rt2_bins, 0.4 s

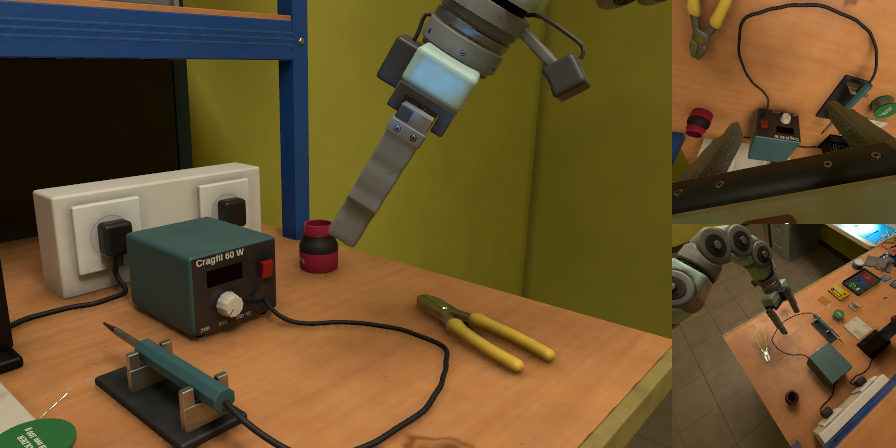R 601 -212 154, 16 -49 -86, 87 47 -10, 110. Base. Camera 982 120 269, -70 -67 -26, -69 72 0

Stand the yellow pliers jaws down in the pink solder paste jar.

0 89 167 88 139 125 54 0 128 128 128
